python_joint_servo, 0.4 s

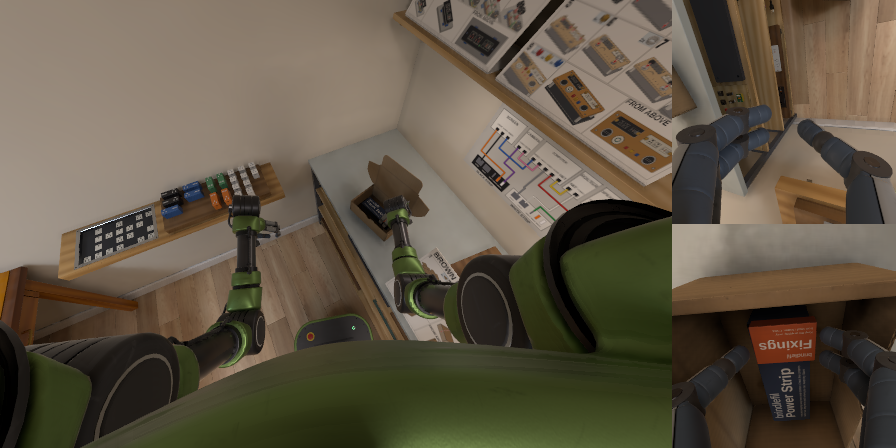R joints 12 8 72 -31 -49 -116, 560 -354 68, 14 8 -99, -51 86 0, 62, tips 0 -40 145, 12 40 147, -12 39 146. L joints -5 6 97 -19 -101 -86, 516 170 188, 8 -37 -93, -2 93 -37, 23, tips 0 21 146, 12 -19 147, -12 -20 147. Torso joints 789. Base. Camera 98 -12 995, 46 -8 -89, -18 -98 0
right.servo_j([0.216, 0.139, 1.262, -0.537, -0.862, -2.018])
right.gripper.move(0.062)
right.move_thumb(0.000, -0.040, 0.145)
right.move_index(0.012, 0.040, 0.147)
right.move_middle(-0.012, 0.039, 0.146)
left.servo_j([-0.079, 0.101, 1.698, -0.327, -1.760, -1.498])
left.gripper.move(0.023)
left.move_thumb(0.000, 0.021, 0.146)
left.move_index(0.012, -0.019, 0.147)
left.move_middle(-0.012, -0.020, 0.147)
torso.move(0.789)
base.move(0.000, 0.000, 0.000)

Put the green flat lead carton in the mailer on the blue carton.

right.servo_j([0.254, -0.033, 1.699, -0.429, -1.080, -2.208])
right.gripper.move(0.114)
right.move_thumb(0.000, -0.067, 0.145)
right.move_index(0.012, 0.066, 0.147)
right.move_middle(-0.012, 0.065, 0.147)
left.servo_j([-0.079, 0.100, 1.700, -0.327, -1.761, -1.498])
left.gripper.move(0.024)
left.move_index(0.012, -0.020, 0.147)
